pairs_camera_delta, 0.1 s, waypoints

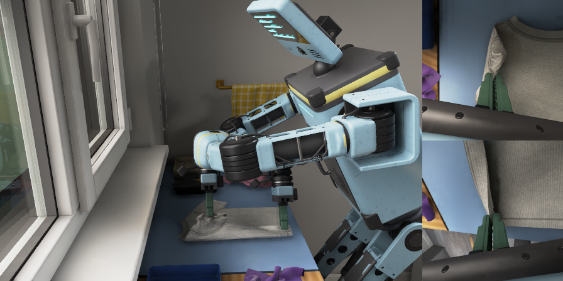R 226 264 1214, 3 99 -12, -1 12 99, 4. L -3 224 1217, 4 100 -7, -1 7 100, 3. Base. Camera 1416, -3 -95 -30

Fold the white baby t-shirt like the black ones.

R: position x=+0 y=+0 z=+7 rotation rx=-4.0 ry=+0.1 rz=+0.0 grip=+2 | L: position x=+0 y=+1 z=+24 rotation rx=+1.0 ry=-0.1 rz=+0.1 grip=-2 | base forward=+0 left=+0 turn_left=+0.0
